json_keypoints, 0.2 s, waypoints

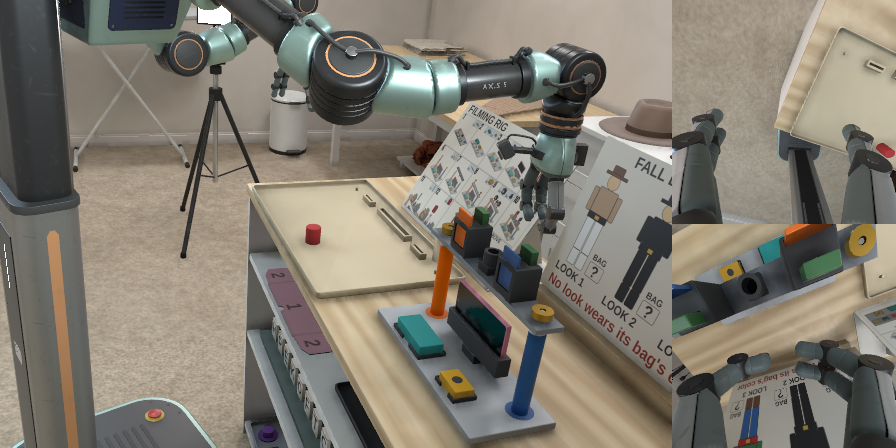R 452 -656 235, 0 0 -100, 60 80 0, 23, tips 0 -21 130, 12 19 131, -12 19 131. L 566 181 217, 0 0 -100, 0 -100 0, 126, tips 0 75 145, 12 -74 147, -12 -74 147. Base. Camera -395 -1214 643, 57 71 -41, 80 -60 8
{"right": {"points": [452.6, -655.7, 355.5, 439.7, -673.4, 235.6, 465.2, -639.0, 235.4], "thumb": [0.0, -21.2, 129.7], "index": [11.5, 18.9, 130.8], "middle": [-11.5, 18.6, 130.6]}, "left": {"points": [565.0, 180.9, 337.3, 565.6, 107.8, 217.3, 565.5, 253.9, 217.3], "thumb": [0.0, 75.1, 145.4], "index": [11.5, -74.1, 146.5], "middle": [-11.5, -74.1, 146.5]}, "base": [0.0, 0.0, 0.000]}

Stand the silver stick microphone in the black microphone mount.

{"right": {"points": [474.4, -610.2, 335.5, 461.2, -626.2, 215.5, 487.9, -594.4, 215.5], "thumb": [0.0, -20.8, 129.6], "index": [11.5, 16.4, 129.8], "middle": [-11.5, 16.7, 130.2]}, "left": {"points": [565.8, 180.7, 337.3, 565.6, 107.8, 217.2, 565.4, 253.9, 217.4]}, "base": [-0.5, 0.0, -0.001]}
